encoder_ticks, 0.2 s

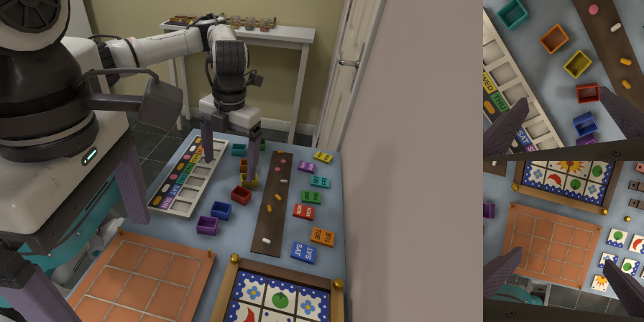R joints 122 52 -83 119 -55 108 -106, 317 -209 224, 0 0 -100, 0 -100 0, 128. L joints 98 43 -86 117 -81 96 -40, 383 156 77, 0 0 -100, 91 -42 0, 112. Torso joints 244. Base. Camera 474 -357 504, -9 78 -62, 99 14 3
3441,2644,1107,3402,1419,3274,836,128,3160,2536,1072,3383,1131,3140,1597,112,244,0,0,2048

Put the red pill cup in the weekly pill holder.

3441,2644,1107,3402,1419,3273,836,128,3132,2480,1056,3314,1094,3116,1581,72,244,0,0,2048
